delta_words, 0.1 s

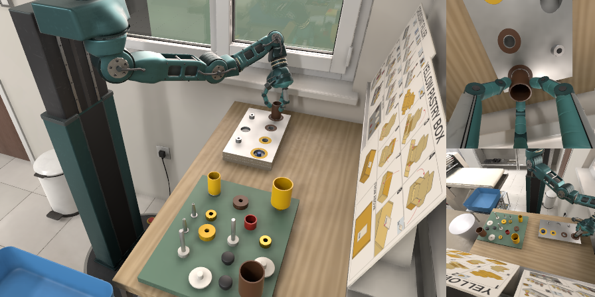R 210 709 1195, 0 100 0, -40 -1 91, 38, tips 0 -28 153, 23 14 153, -23 13 152. Base. Camera 810, 0 61 79, 100 1 0

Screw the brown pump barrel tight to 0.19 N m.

R down 1 ccw 17 open 3t500499499i502501499m497502499 B500500500
